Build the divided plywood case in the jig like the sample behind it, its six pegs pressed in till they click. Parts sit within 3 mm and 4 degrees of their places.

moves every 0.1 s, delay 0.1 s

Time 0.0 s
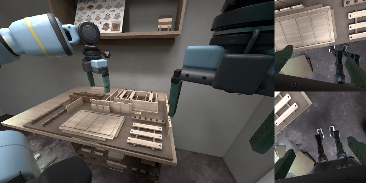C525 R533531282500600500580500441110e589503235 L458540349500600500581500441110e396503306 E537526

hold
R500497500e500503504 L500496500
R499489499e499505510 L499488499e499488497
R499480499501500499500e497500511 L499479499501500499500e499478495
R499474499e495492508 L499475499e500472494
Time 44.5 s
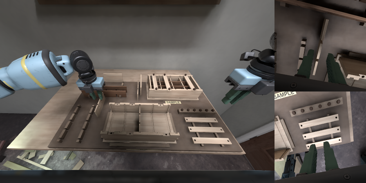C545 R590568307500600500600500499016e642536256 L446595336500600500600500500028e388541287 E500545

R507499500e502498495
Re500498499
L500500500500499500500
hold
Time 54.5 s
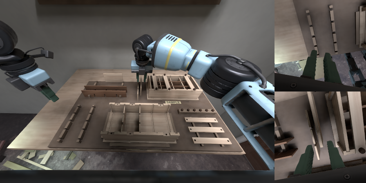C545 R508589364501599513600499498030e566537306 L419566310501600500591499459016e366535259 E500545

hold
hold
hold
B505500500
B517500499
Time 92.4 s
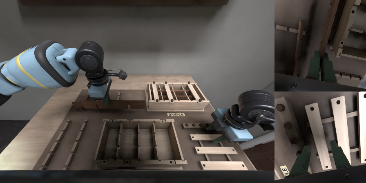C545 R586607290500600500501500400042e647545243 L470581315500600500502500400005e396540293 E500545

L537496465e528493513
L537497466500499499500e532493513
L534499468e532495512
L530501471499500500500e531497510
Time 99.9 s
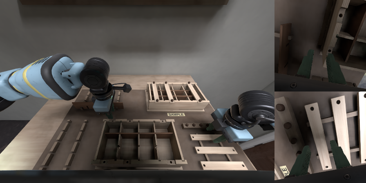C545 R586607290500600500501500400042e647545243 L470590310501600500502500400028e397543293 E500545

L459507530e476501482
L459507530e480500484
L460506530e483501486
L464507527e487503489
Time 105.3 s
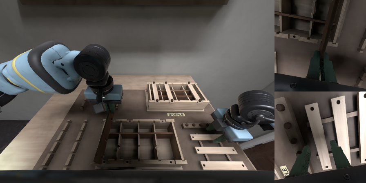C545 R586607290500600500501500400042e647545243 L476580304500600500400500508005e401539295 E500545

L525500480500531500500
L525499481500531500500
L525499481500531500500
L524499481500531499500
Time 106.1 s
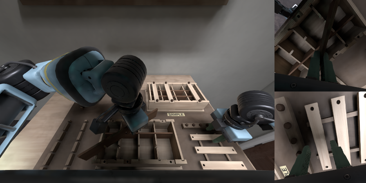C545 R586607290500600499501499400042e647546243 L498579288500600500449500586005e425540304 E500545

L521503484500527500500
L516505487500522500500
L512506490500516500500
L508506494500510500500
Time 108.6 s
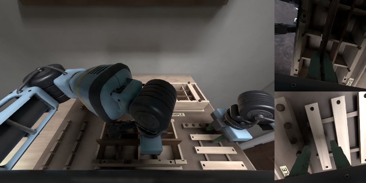C545 R586607290500600500501500400042e647545243 L510586279500600500497500600005e439544305 E500545

L500516500
L500518500
L500514500
L500509500
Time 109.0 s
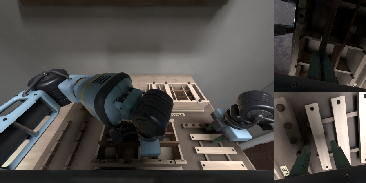C545 R586607290500600499501499400042e647545243 L510593279500600500497500600005e439547305 E500545

L500506500
L500506500
L500506500
L500505500
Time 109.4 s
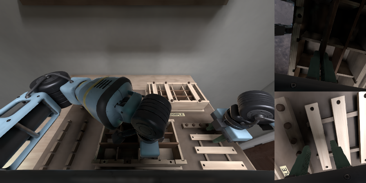C545 R586607290500600500501500400042e647545243 L510596279500600500497500600005e439549305 E500545

hold
hold
L500500500
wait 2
L500506500
L500511500500500501500
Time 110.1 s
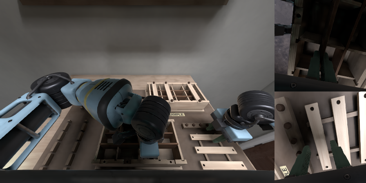C545 R586607290500600500501500400042e647545243 L510597279500600500497500600005e439550305 E500545

L500511500
L501508500
L500506500
L500505500
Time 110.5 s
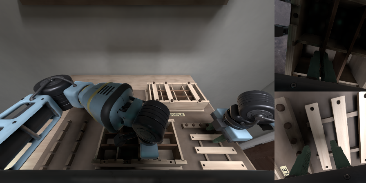C545 R586607290500600499501499400042e647545243 L510602279499600500497500600005e439553304 E500545

L500505500
L500505500
L500504500
hold
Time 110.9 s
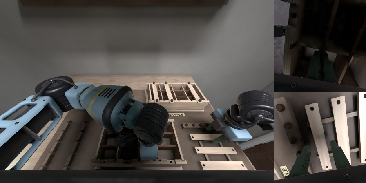C545 R586607290500600500501500400042e647545243 L510604279499600500497500600005e439554304 E500545

hold
hold
hold
R500503500
R500507500
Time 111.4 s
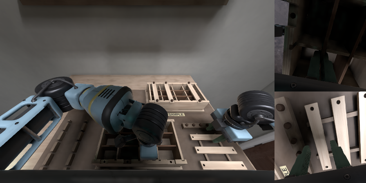C545 R586607290500600500501499400042e647546243 L510604279499600500497500600005e438554304 E500545

R499513500
R499516500
R500514500
R500509500
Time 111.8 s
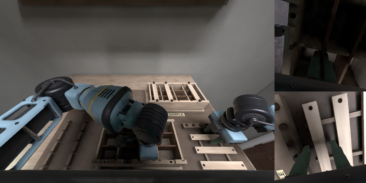C545 R586612290500600499501499400042e647547244 L510604279499600500497500600005e438554304 E500545

R500505500
hold
hold
hold
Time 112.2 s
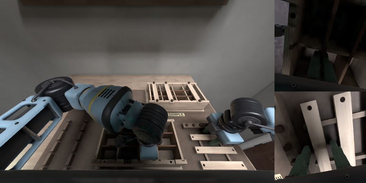C545 R586615290500600499501499400042e647547244 L510604279499600500497500600005e438554304 E500545

R500500500500500499460
R500500500500500499460
R500500500500500500462
hold
hold
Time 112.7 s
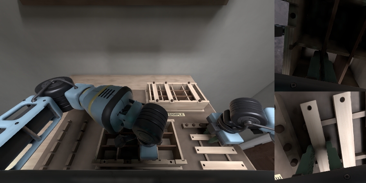C545 R586615290501600499501499400025e646548244 L510604279499600500497500600005e438554304 E500545

hold
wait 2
R500494500 L500501500500500500511
R500487500
R499478500 L500499500
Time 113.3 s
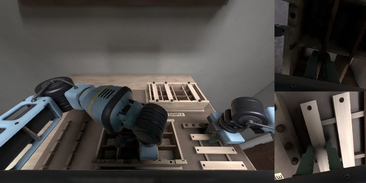C545 R586614290501600500501500400025e646547244 L510604279499600500497500600012e438554304 E500545

R497470499499498500500 L500496500
R492467499499493500500 L500488500500499501500
R485469498500487500500 L499480501500498501500
R476476497500481500500e494491522 L495474502500494500500
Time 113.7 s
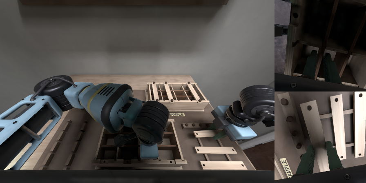C545 R583600290501600499508499400025e646545245 L510601279499600500496500600016e439553304 E500545

R469483498500475500500 L490472503500487500500
R465489500500471500500 L482475506500478500500e482482500
R462492501500469500500 L477479508500470500500
R460494500500468500500 L472485510500464500500
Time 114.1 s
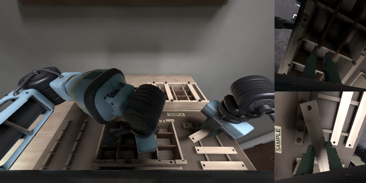C545 R570593289501600500546499411025e642542257 L504589281499600500471500596016e434546305 E500545

R460494499499468500500 L469490511500459500500
R460494496499468501500 L467492511500457500500
R460494493500468501500 L467492511500457500500
R461494490500468500500e468493535 L467492510500457500500
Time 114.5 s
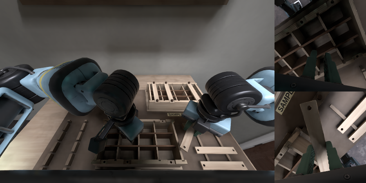C545 R552590287501600500583499444025e630540276 L491584285500600500421500561016e419543302 E500545

R463495489500469500500e465493532 L467492511500457500500
R467499492500472500500e467498526 L467491511500457500500e463490484
R472504496500476501500e471502521 L468492511500457500500e465490481
R479508498499482501500 L468492511500457500500
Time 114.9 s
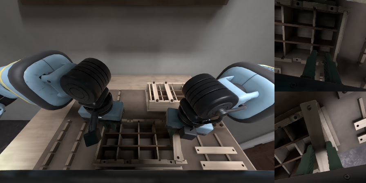C545 R537589284501600500599499486025e615539290 L476581289500600500400500500016e402540296 E500545

R486511498499489500500 L468492511500457501500
R493511499500494500500 L468492511500457501500
R498510500 L468492511500457500500
R500506500 L467491511500457500500e472493475
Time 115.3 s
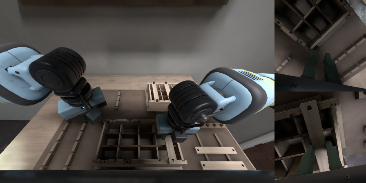C545 R531594283500600499600500501025e608541295 L461577294500600500421500439016e388537287 E500545

L467491512500457500500e475493475
L468492512500457500500e478496476
L468492511500457501500e480497477
L467492511500457501500e482497477
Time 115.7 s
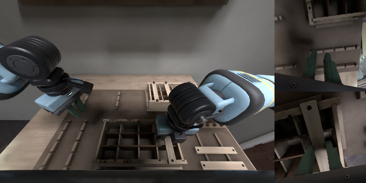C545 R531594283500600500600500501025e608542295 L447573299501600500475500403016e377535276 E500545

L467492511500457500500
L467492511500457500500
L467492511500457500500
L468492511500458501500
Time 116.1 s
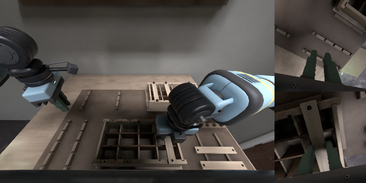C545 R531595283500600500600500501025e608542295 L432570304501600500540500408016e370535266 E500545

L469492511500459501500
L473493510500464500500e493496486
L478494508500471500500
L485496505500480500500
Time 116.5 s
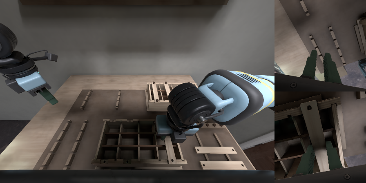C545 R531595283500600500600500501025e608542295 L419567308501600500583499445016e366534258 E500545

L490498503500487501500
L495499502500494501500
hold
L500500500500500500500
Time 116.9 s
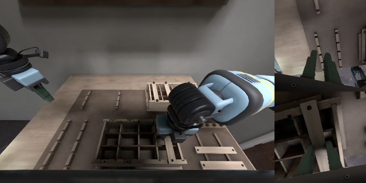C545 R531595283500600500600500501025e608542295 L415566309500600499592500460016e365534257 E500545

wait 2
R500501500
R500502500
R500504500
R500505500
R500505500
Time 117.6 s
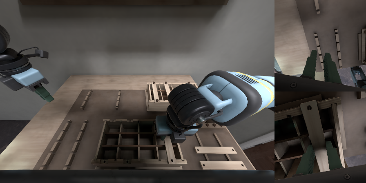C545 R531596283500600500600500501025e608543295 L415566309500600499592500460016e365534257 E500545

R500505500
R500505500
R500503500
hold
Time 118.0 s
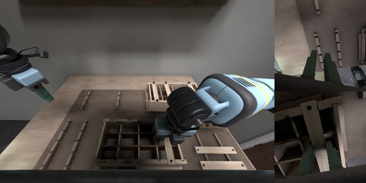C545 R531598283500600500600500501025e608544295 L415566309500600499592500460016e365534257 E500545

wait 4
R500501500499500500517
hold
hold
hold
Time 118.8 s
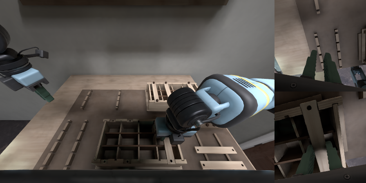C545 R531598283500600500600500501025e608544295 L415566309500600499592500460016e365534257 E500545

hold
hold
hold
R500498500
R500492500
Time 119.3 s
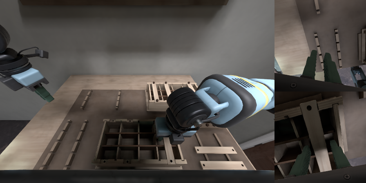C545 R531598283500600500600500501042e608545295 L415566309500600499592500460016e365534257 E500545

R501484500
R504479501500503500500
R510476503500509500500
R520478506500517500500
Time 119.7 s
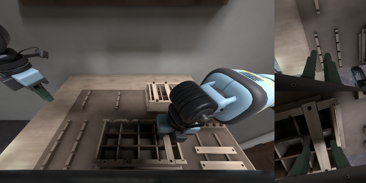C545 R532592283500600500600500499042e609541294 L415566309500600499592500460016e365534257 E500545

R530483510500524500500
R539491513500531500500e538494469 L501500500
R546499516500538500500e540498462
R549504516500541500500
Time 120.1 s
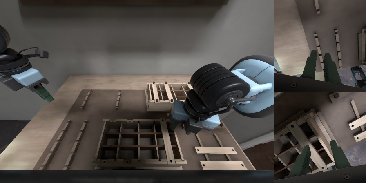C545 R544585287500600500594500465042e621537285 L416566309500600499592500460016e365534257 E500545

R551505517500541499500
R551505517500541499500
R549505517500541500500
R545505515500538500500
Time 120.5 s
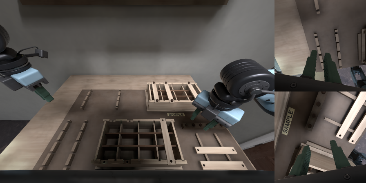C545 R566586295500600499555499416042e637539266 L416566309500600499592500460016e365534257 E500545

R538504513500532499500
R529503510500524499500
R519502507500515499500
R510501504500508500500
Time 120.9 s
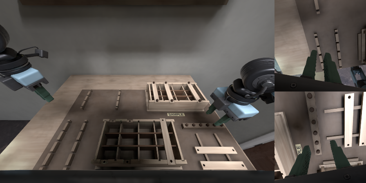C545 R582588300500600499512499401042e643541254 L416566309500600499592500460016e365534257 E500545

hold
hold
R500500500
hold
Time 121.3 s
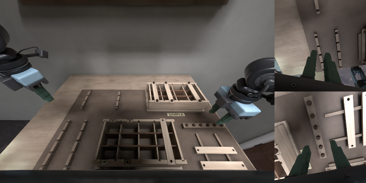C545 R586588302500600499501499400042e644541252 L416566309500600499592500460016e365534257 E500545

B495500500
B483499501
B468499501
B456499501
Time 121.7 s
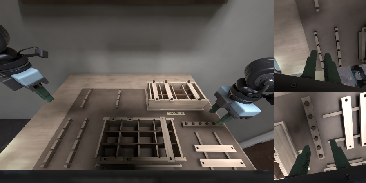C545 R586589301500600498501498400042e644541251 L416566308500600499592500460016e365534255 E500545

B452499501
B457499502
B471499501
B488499500
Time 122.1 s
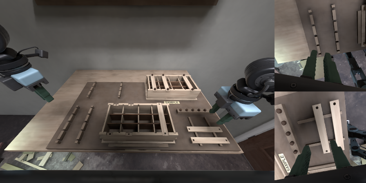C544 R586588302500600499501499400042e644542255 L416565309500600500592500460016e365534260 E500545

hold
hold
hold
hold
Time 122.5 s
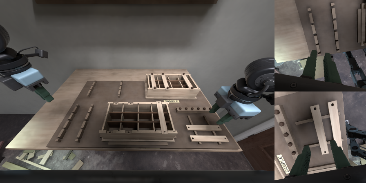C545 R586589302500600499501499400042e644541251 L416566309500600499592500460016e365534256 E500545

R500499498
hold
hold
hold
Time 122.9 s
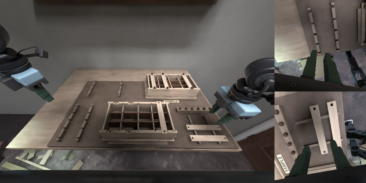C545 R586588302500600499501499400042e644541252 L416566309500600499592500460016e365534257 E500545

hold
R500505500
R500511500
R500520500
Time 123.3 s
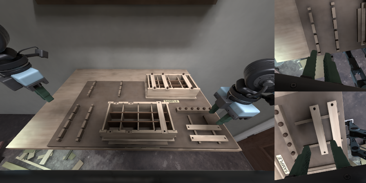C545 R586589302500600499501499400042e644542252 L416566309500600499592500460016e365534257 E500545

R500526500
R499529500500501500500
R499528500
R500522500
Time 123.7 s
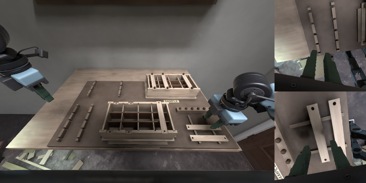C545 R585601302500600499501499400042e644545252 L416566309500600499592500460016e365534257 E500545

R500514499
R500507499
hold
hold
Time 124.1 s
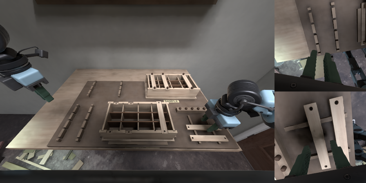C545 R585607301500600499500499400042e644547252 L416566309500600499592500460016e365534257 E500545

R500503501501500499500
R500507501
R500513501
R500517501
R500515501
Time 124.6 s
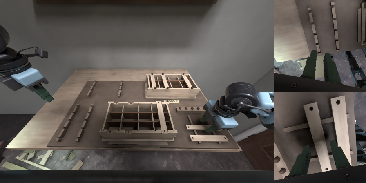C545 R585610302501600500501500400042e644548252 L416566309500600499592500460016e365534257 E500545

R499510500
hold
R500501500
hold
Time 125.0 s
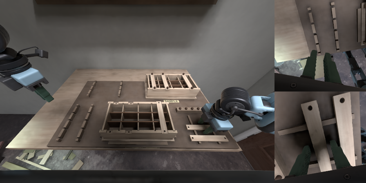C545 R585614302501600500501500400042e643549253 L416566309500600499592500460016e365534257 E500545

hold
R500500500500500500460
R500500500500500500460
R500500500500500500465
hold
